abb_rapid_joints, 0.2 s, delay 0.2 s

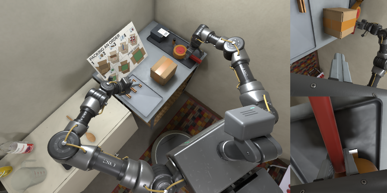R joints 90 30 -117 47 -64 17 93, 666 -421 22, 8 2 -100, -33 95 -1, 22. L joints 114 42 -124 104 -12 30 -6, 550 113 254, 4 -82 -57, 2 -57 82, 0. Torso joints 782. Base. Camera 186 244 1036, 32 -16 -93, -50 -87 -2
T_ROB_R: MoveAbsJ [90.2,30.3,-117.2,47.1,-64.4,17.3,92.6], vmax, fine, tool0;
T_ROB_R: g_MoveTo 21.9;
T_ROB_L: MoveAbsJ [114.0,42.4,-123.8,104.5,-12.5,30.3,-5.7], vmax, fine, tool0;
T_ROB_L: g_MoveTo 0.0;
Set_torso [781.7];
Set_base [0.0,0.0,0.0];

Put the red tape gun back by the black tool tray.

T_ROB_R: MoveAbsJ [90.0,29.9,-117.4,46.2,-64.4,17.8,92.2], vmax, fine, tool0;
T_ROB_R: g_MoveTo 45.9;
T_ROB_L: MoveAbsJ [114.0,42.3,-123.8,104.5,-12.5,30.2,-5.6], vmax, fine, tool0;
